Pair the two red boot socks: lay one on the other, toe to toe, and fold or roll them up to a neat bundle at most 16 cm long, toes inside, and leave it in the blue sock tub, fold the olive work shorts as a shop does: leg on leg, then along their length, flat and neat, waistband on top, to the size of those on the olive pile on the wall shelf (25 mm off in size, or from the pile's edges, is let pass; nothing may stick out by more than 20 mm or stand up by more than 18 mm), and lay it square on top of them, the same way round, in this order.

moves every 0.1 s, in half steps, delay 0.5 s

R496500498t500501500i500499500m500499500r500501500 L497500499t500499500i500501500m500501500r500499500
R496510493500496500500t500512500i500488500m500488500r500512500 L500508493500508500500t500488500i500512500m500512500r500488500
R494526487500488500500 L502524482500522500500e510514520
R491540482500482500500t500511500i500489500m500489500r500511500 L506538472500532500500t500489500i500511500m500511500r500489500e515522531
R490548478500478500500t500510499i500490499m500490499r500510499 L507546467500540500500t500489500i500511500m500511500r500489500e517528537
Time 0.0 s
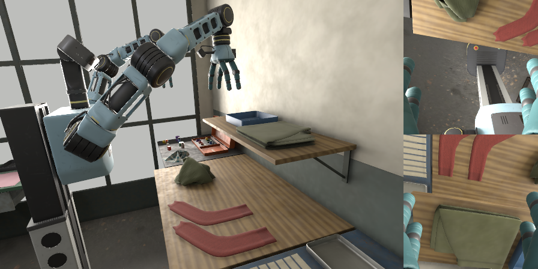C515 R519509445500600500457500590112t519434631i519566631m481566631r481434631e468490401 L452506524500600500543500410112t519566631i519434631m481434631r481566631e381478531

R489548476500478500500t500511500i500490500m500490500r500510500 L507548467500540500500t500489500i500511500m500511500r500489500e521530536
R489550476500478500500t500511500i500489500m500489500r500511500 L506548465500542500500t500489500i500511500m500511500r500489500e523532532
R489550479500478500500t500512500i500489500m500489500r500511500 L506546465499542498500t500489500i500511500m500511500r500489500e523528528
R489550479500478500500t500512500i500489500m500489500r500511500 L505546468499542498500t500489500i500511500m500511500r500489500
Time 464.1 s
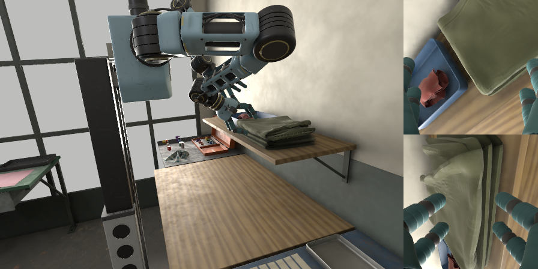C515 R540545448576562521441579484050t518467631i519533632m481533631r481466631e542480382 L540523487569570519466555424112t519566631i519434631m481434631r481566631e484425520

L553462504470470498500
L553462501470472498500
L553462501470472498500
L553462501470472498500
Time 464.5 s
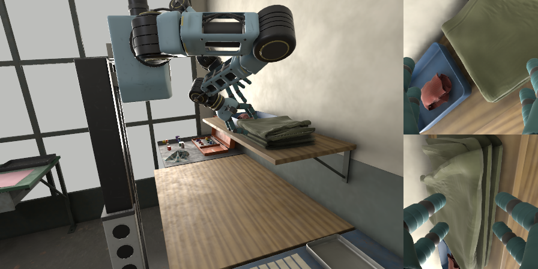C515 R540545448576562521441579484050t518467631i519533632m481533631r481466631e542480382 L546519487567572519469550419112t519566631i519434631m481434631r481566631e482425523

L553462504470470498500
L553462504470470498500
L552464502470472498500
L552462502470472498500
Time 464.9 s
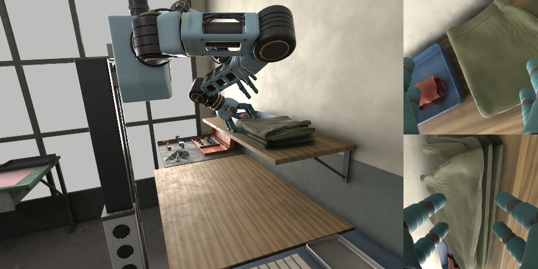C515 R540545448576562521441579484050t518467631i519533632m481533631r481466631e542480382 L555513488564574517484535408112t519566631i519434631m481434631r481566631e482427528

L552462502470472498500e513512499
L549464502473472499500
L534474502480480499500
hold
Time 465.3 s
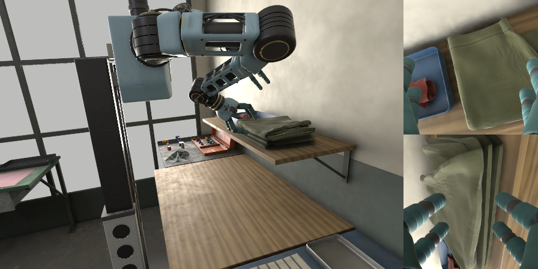C515 R540545448576562521441579484050t518467631i519533632m481533631r481466631e542480382 L564507489562577515500519402112t519566631i519434631m481434631r481566631e483429530

hold
hold
hold
hold
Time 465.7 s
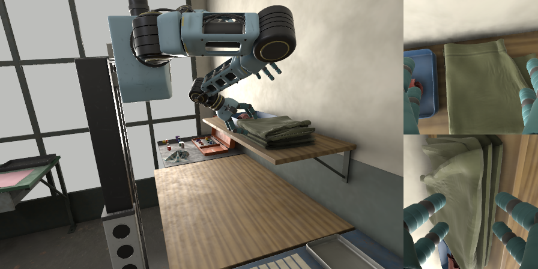C515 R540545448576562521441579483050t518467631i519533632m481533631r481466631e542480382 L573501489560579512516503401112t519566631i519434631m481434631r481566631e485431531

hold
L503500479
L507500460
L511498443
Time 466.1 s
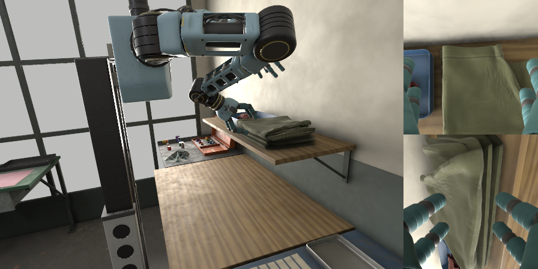C515 R540545448576562521441579484050t518467631i519533632m481533631r481466631e542480382 L574500489560579511519499402112t519566631i519434631m481434631r481566631e486432531

L513498439
L514498436
L515500438502502499500
L513498439
L512498442
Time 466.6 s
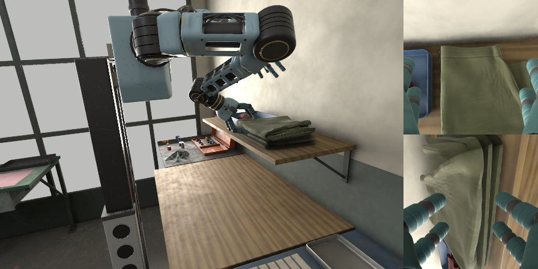C515 R540545448576562521441579483050t518467631i519533632m481533631r481466631e542480382 L575500487560579511519500402112t519566631i519434631m481434631r481566631e487432529

L506500458
hold
hold
hold
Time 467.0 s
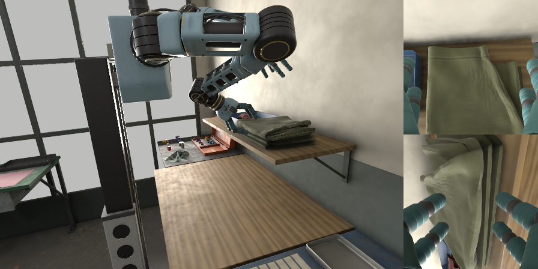C515 R540545448576562521441579484050t518467631i519533632m481533631r481466631e542480382 L578500477560579512519500402112t519566631i519434631m481434631r481566631e492433521

L497498502
hold
hold
hold
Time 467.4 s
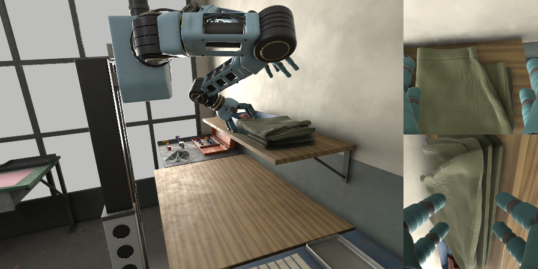C515 R540545448576562521441579484050t518467631i519533632m481533631r481466631e542480382 L580500469560579512518501402112t519566631i519434631m481434631r481566631e495435515

hold
hold
L497498502
hold
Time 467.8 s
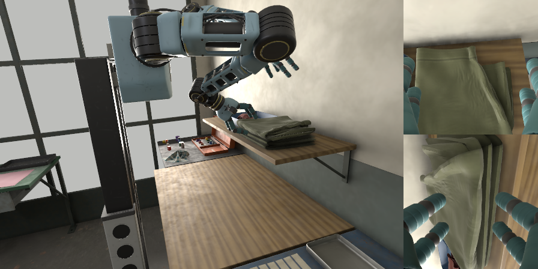C515 R540545448576562521441579484050t518467631i519533632m481533631r481466631e542480382 L580500469561579511518500402112t519566631i519434631m481434631r481566631e495435515

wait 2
L488508508498498504500t500494500i500506500m500506500r500494500
L479518516498498508500t500488500i500512500m500512500r500488500
L471526521496498512500t500488500r500488500
L469528525497498514500t500489500i500510500m500510500r500489500e498504518
L468530523495498515500t500489500i500510500m500510500r500489500
L469528522497496514500t500489500i500510500m500510500r500488500
L469528522496496517500t500489500i500510500m500510500r500489500
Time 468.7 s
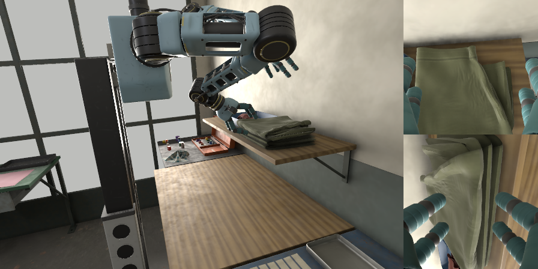C515 R540545448576562521441579484050t518467631i519533632m481533631r481466631e542480382 L579501469560579511518500402110t519563631i519436632m481436632r481563631e495435515

L469528522498496516500t500489500i500510500m500510500r500489500
L469528522496498517500t500489500i500510500m500510500r500489500
L469530522497498514500t500489500i500510500m500510500r500488500
L468528523497498514500t500488500i500511500m500510500r500488500
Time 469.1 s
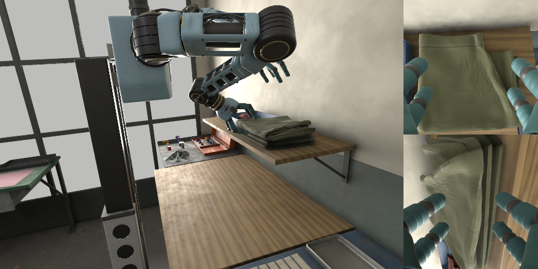C515 R540545448576562521441579484050t518467631i519533632m481533631r481466631e542480382 L574506473554584510519499402083t519548631i519449632m481449632r481550631e494435519

L468528523497496514500t500488500i500511500m500511500r500488500
L468528523495496515500t500489499i500512499m500512499r500488499
L469528522495498515500t500494499i500513499m500513499r500494499
L469530522495498515500t500496500i500506500m500506500r500494500
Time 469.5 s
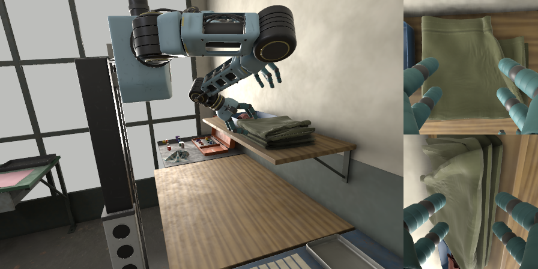C515 R540545448576562521441579484050t518467631i519533632m481533631r481466631e542480382 L570511477546588510521500402058t519535631i519460632m481460632r481537631e494436522

L469530522498498516500i500505500m500506500r500496500
L469528522498496516500t500498500i500503499m500503499r500497500
L469528522498498516500t500492497i500513496m500513496r500488496
L468528521497498514500t500501500i500503500m500502500r500499500
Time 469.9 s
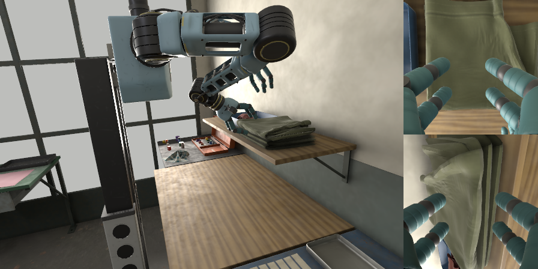C515 R540545448576562521441579484050t518467631i519533632m481533631r481466631e542480382 L565516480539592508523499403033t519521631i519473631m481472632r481524631e493438526

L469530522497498514500t500502501i500500501
L469530522497496514500
L469530522495496515500m500498501
L470530520495498515500i500499500
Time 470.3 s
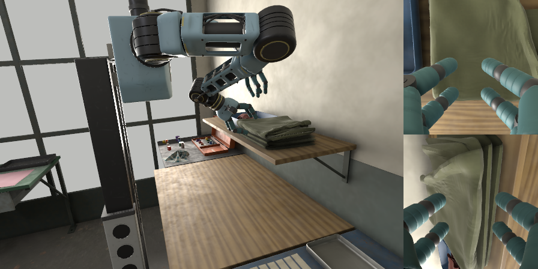C515 R540545448576562521441579484050t518467631i519533632m481533631r481466631e542480382 L560521484530595507524499403023t519518631i519479631m481479631r481520631e493440530

L473532517497498514500
L477536515497500514500
L477538512497500514500e508518505
L479540511497500514500
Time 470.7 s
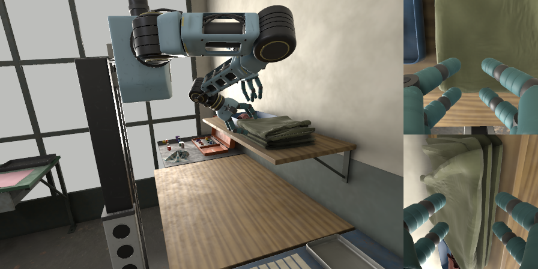C515 R540545448576562521441579484050t518467631i519533632m481533631r481466631e542480382 L555526488523597506526500403021t519519631i519482631m481481631r481518631e492442534

L479540511496500512500
L479540511496500512500
L480540513496500512500
L479542511498500511500
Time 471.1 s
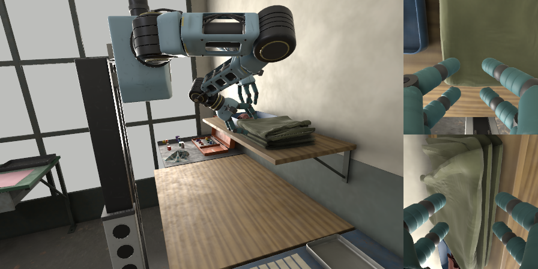C515 R540545448576562521441579483050t518467631i519533632m481533631r481466631e542480382 L551532491515599504526500404022t519519632i519481631m481481631r481519631e492445537

L480542510498500511500e509536511
L484542508498500508500e510546515
L489542505499500506500e511542510
L492544503
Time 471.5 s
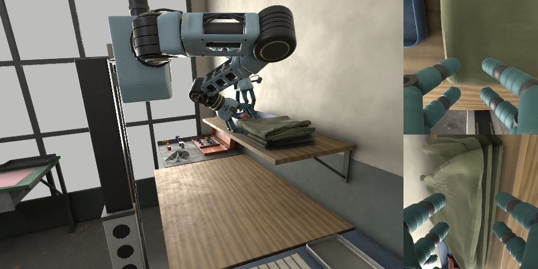C515 R540545448576562521441579484050t518467631i519533632m481533631r481466631e542480382 L548538493507600501527499404022t519519632i519481631m481481631r481519631e493448538

L496544500
L497532499500500500500
hold
hold
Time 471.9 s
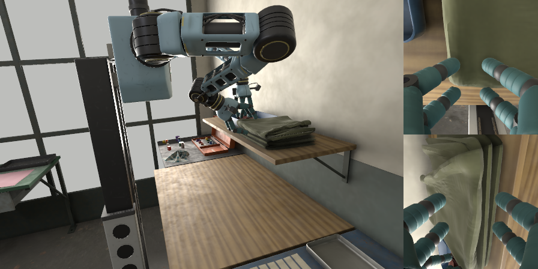C515 R540545448576562521441579484050t518467631i519533632m481533631r481466631e542480382 L545545494501600500527500404022t519519632i519481631m481481631r481519631e494454540

hold
hold
Lr500501500
L499504498
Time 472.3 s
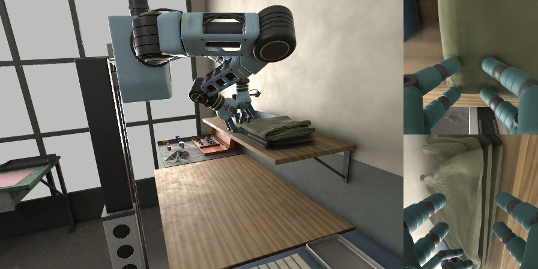C515 R540545448576562521441579483050t518467631i519533632m481533631r481466631e542480382 L544552495500600500527500404022t519519632i519481631m481481631r481519631e496458540

L497506499
L497508499
L497508499r500501501
hold
L499506498t500500499
Lr500502501
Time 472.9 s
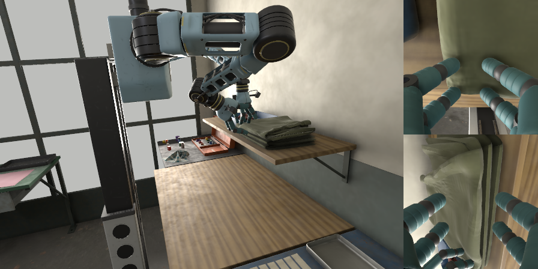C515 R540545448576562521441579483050t518467631i519533632m481533631r481466631e542480382 L544552495500600500527500404022t519519632i519481631m481481631r481519631e496459540

L497506499m500500499
L497506499
L497508499r500503501
Lm500501500
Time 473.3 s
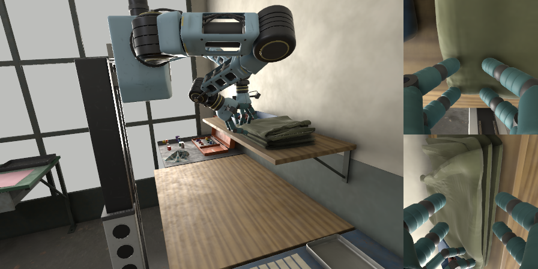C515 R540545448576562521441579484050t518467631i519533632m481533631r481466631e542480382 L544554495500600500527500404022t519519631i519481631m481481631r481518631e496459540

hold
L497506499i500502500r500498500
L497508499t500497499i500507498m500506498r500492497
Lt500493498i500512496m500511497r500487496
Lm500510497r500489496
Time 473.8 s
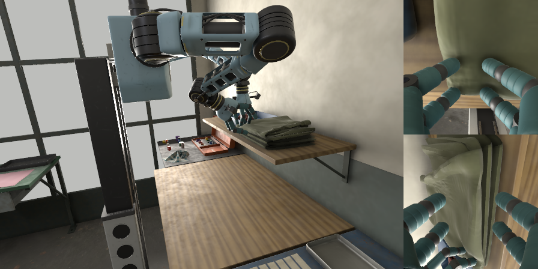C515 R540545448576562521441579483050t518467631i519533632m481533631r481466631e542480382 L544554495500600500527500404022t519519630i519481631m481480630r481519631e497460540

Lt500496499i500506498m500508498r500493498
L499508498t500499500i500501500m500504500r500498500
Lt500500501i500498501m500499501r500501501
L497506499t500501502i500497502m500497502r500503502
Li500496502
L497508499r500503502
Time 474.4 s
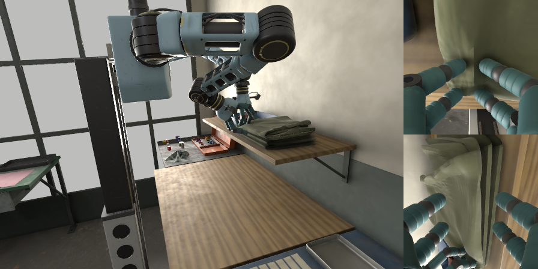C515 R540545448576562521441579484050t518467631i519533632m481533631r481466631e542480382 L544555495501600500527500404010t519515629i519489629m481485629r481510629e497460540

hold
hold
Lm500498501r500502501
hold
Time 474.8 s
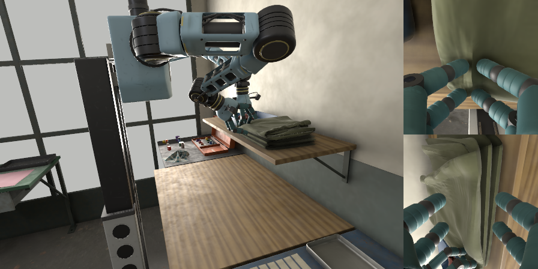C515 R540545448576562521441579484050t518467631i519533632m481533631r481466631e542480382 L545555494501600500527500404007t519514629i519490628m481488629r481509629e497460540

hold
Li500497502
Lm500498501r500503501
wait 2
L498490501r500502501
L497478502
L497466502i500498501
L496458500501500502500
L494452499
L494450499t500504500i500494500m500496500r500507500
L496450498499500503500
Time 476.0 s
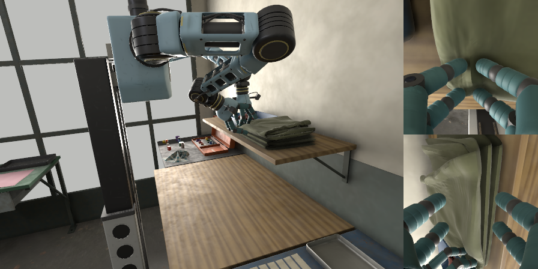C515 R540545448576562521441579484050t518467631i519533632m481533631r481466631e542480382 L545555494501600500527500404008t519513630i519488630m481486630r481511630e497460540

L497454499
L499466498
hold
hold
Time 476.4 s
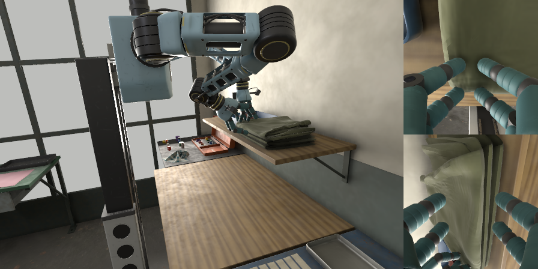C515 R540545448576562521441579483050t518467631i519533632m481533631r481466631e542480382 L545549495500600500527500404012t519515631i519487631m481485631r481512631e495457541

hold
hold
hold
hold
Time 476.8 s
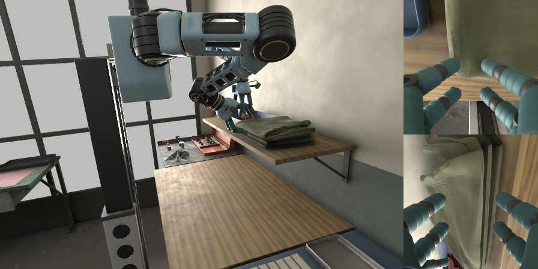C515 R540545448576562521441579483050t518467631i519533632m481533631r481466631e542480382 L544541495499600500527500404021t519519631i519481631m481481631r481518631e493454542

hold
hold
L497500499
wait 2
R511494502494498509500t500505500i500495499m500495500r500505500
R525488505489496519500
R538482507484494530500t500505500i500495500m500495500
R540480507484492534500t500505500i500495500m500495500r500505500
R540478507485490536500t500505500i500495500m500495500r500505500
R541478509485490536500
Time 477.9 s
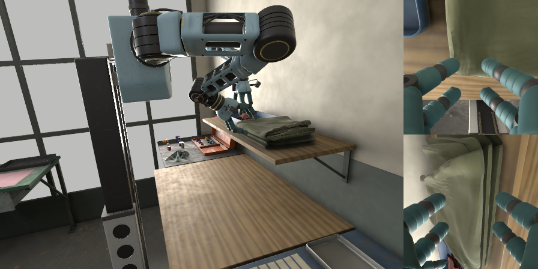C515 R540545448576562521441579483050t518467631i519533632m481533631r481466631e542480382 L544540494499600500527500404022t519519631i519481631m481481631r481519631e493454542

R541478509484490534500t500505499i500492498m500492498r500508498
R540480510484492534500t501500500i500499500m500499500r500501500
R540486510486490533500r500501500e497476502
R541492512486490533500t500498501i500502501e500484507
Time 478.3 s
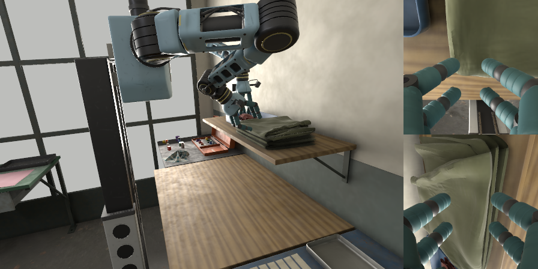C515 R545544449566573518431569476040t518472631i519528631m481528631r481471631e541475377 L544540494499600500527500404022t519519631i519481631m481481631r481519631e493454542

R541500512487488532500
R541506512488488534500
R541510512490488533500
R542510513490488533500
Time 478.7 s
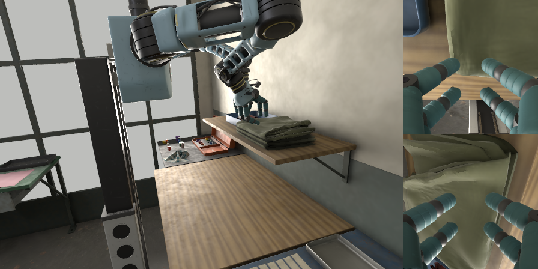C515 R552541450550586514421551466028t518477630i519522630m481522630r481477630e540470372 L544540494499600500527500404022t519519631i519481631m481481631r481519631e493454542

R542512513489488531500
R541512512489488531500
R538514511490488528500
R533518510490490525500
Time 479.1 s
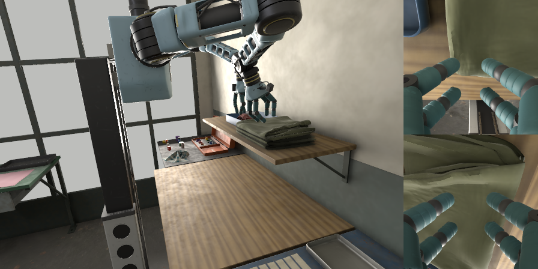C515 R559541452532594509415532458033t518475631i519524631m481524631r481476631e540468373 L544540494499600500527500404022t519519631i519481631m481481631r481519631e493454542

R520526506495494518500
R509534499
R501540494499498503500
R497540492
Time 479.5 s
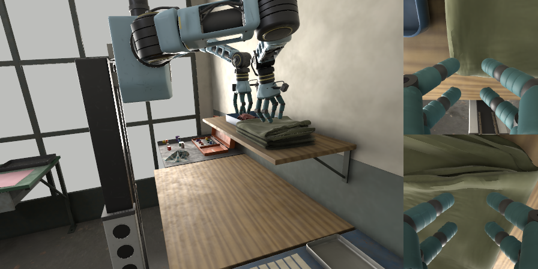C515 R566543454513599504414513451033t518475631i519524631m481524631r481476631e542471379 L544540494499600500527500404022t519519631i519481631m481481631r481519631e493454542

R497530495
hold
hold
hold
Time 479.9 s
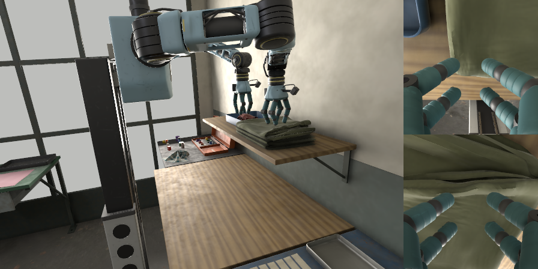C515 R570547455500600500415500447033t518475631i519524631m481524631r481476631e542474385 L544540495499600500527500404022t519519631i519481631m481481631r481519631e493454542

hold
hold
R497502499
R497506499
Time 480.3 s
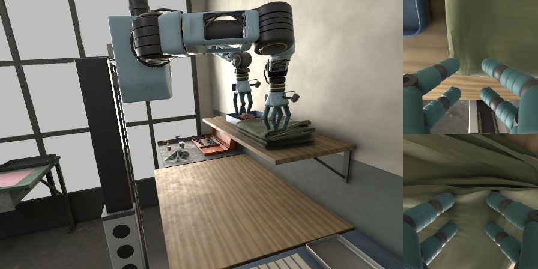C515 R570552455500600500416500446033t518475631i519524631m481524631r481476631e542477386 L544540494499600500527500404022t519519631i519481631m481481631r481519631e493454542

R497508499
R497508499
R497510499
R497510499
R499510498
Rt500501499
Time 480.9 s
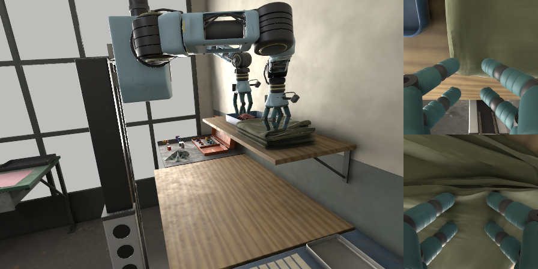C515 R570553455500600500416500446033t518475631i519524631m481524631r481476631e542477386 L544540494499600500527500404022t519519631i519481631m481481631r481519631e493454542

R499508498r500499501
hold
R497508499
R497510499
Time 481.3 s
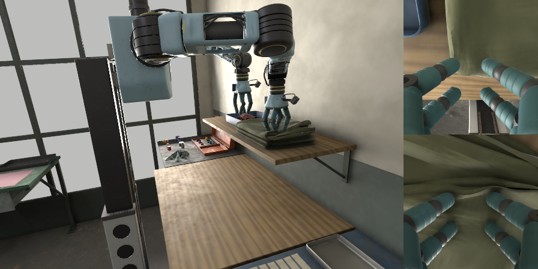C515 R570554455501600500416500446032t518476631i519524631m481524631r481476631e542478386 L544540494499600500527500404022t519519631i519481631m481481631r481519631e493454542

Rt501500500
Rt501500501
Ri500499500r500498500
Rt500500501 L500500500
hold
R499510498r500498501
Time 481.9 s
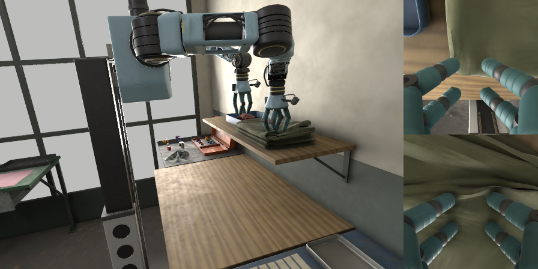C515 R570555455501600500416501446032t519476630i519524631m481524631r481477631e542478386 L544540494499600500527500404022t519519631i519481631m481481631r481519631e493454542

hold
Rt500499500m500500501
Rr500497501
Ri500499501
hold
Rt499499501
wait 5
R499490498t500500499i500499500
R499480498r500497501
R499468498
R497460499
R502458503i500500499r500501499
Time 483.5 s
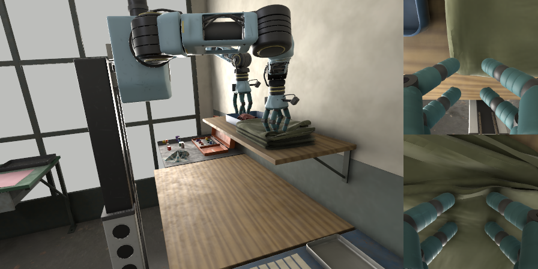C515 R570554455501600500416501446032t518476632i519524631m481524631r481476631e542478386 L544540494499600500527500404022t519519631i519481631m481481631r481519631e493454542

R509460506m500500499
R519468511r500502499
R527474516i500501500
R534478519
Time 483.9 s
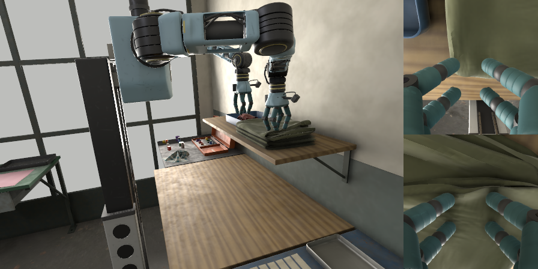C515 R570552455500600500416500446031t518476631i519523631m481524632r481474632e542477386 L545541495499600500527500404022t519519631i519481631m481481631r481519631e493454542

R535478520
R534478519
R531478518500502500500
R520484513
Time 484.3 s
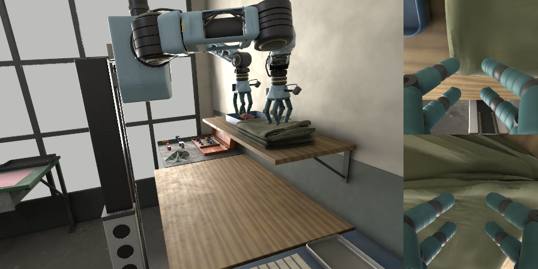C515 R572545456500600500416500446031t518476631i519523631m481524631r481475631e542475386 L544540494499600500527500404022t519519631i519481631m481481631r481519631e493454542

hold
hold
hold
hold
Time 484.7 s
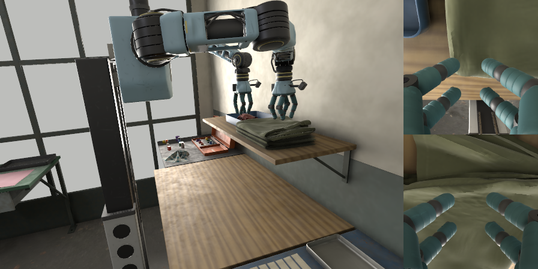C515 R579542459500600500416500446032t518476631i519524631m481524631r481476631e542474392 L545541494499600500527500404022t519519631i519481631m481481631r481519631e493454542

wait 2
L494500499
L491500497 B503500500
L483500496 B507500500
L480498494 B510500500
